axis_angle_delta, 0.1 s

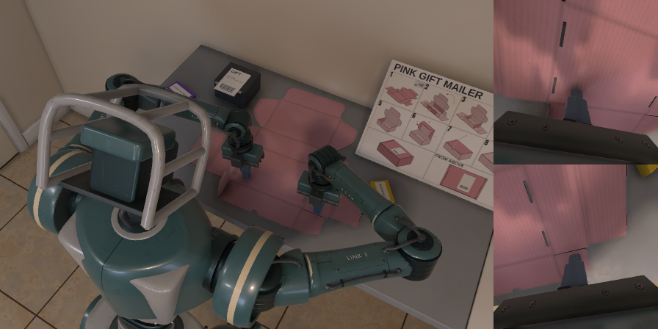R 410 -241 903, 0 -5 -100, 2 -100 5, 0. L 443 -6 880, -1 -12 -99, 3 -99 12, 0. Base. Camera -262 -360 1964, 54 27 -80, 45 -90 0

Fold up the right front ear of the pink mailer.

right position: -1.6 -3.6 -1.4; rotation: -1.00 0.10 0.00 4.5
left position: 0.0 0.0 -1.1; rotation: -0.48 -0.87 0.12 0.3
base: 0.0 0.0 0.0
